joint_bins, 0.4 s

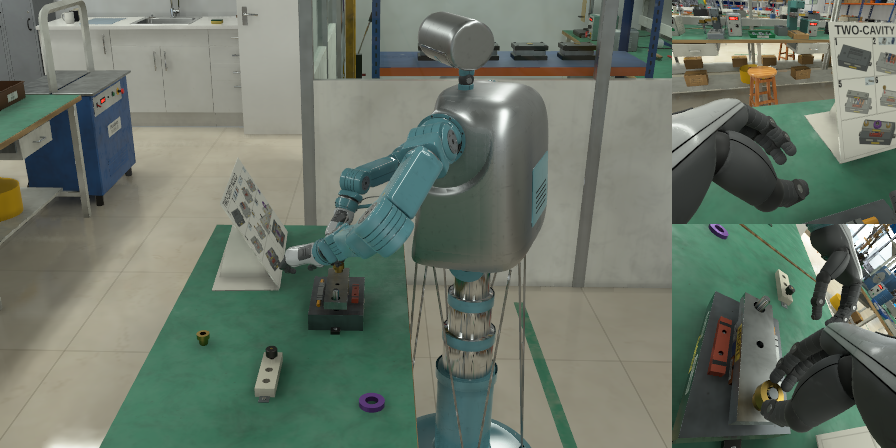R joints 53 10 -82 96 50 -55 -1, 341 120 111, 1 3 -100, 14 99 3, 20, tips 16 29 124, 24 63 125, 6 64 124. L joints -14 76 -29 130 -15 -32 136, 374 269 147, 30 -62 -73, -90 -44 0, 29, tips 15 -25 124, 23 -68 125, 7 -69 125. Torso joints 379. Base. Camera -476 1826 983, 40 -83 -38, -90 -43 -1

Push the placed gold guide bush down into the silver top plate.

125 127 126 120 127 134 123 12 128 132 127 127 126 127 127 126 127 128 128 128 128 128 128 128 76 128 128 128 128 128 128 128 128 128 128 128 128 128
